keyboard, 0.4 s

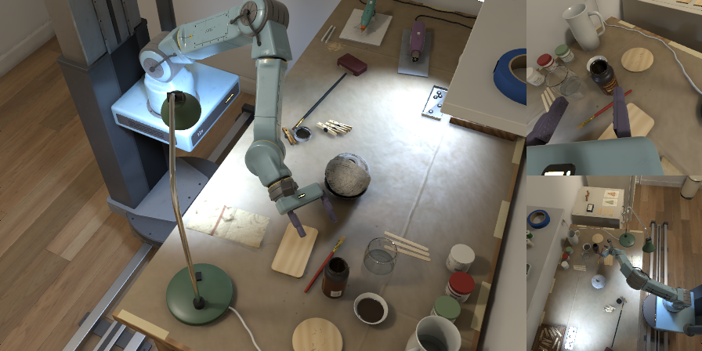R 73 953 658, 43 41 -80, -88 0 -47, 72. Base. Camera 1100, -1 76 65, 100 2 0

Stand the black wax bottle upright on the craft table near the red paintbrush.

esc
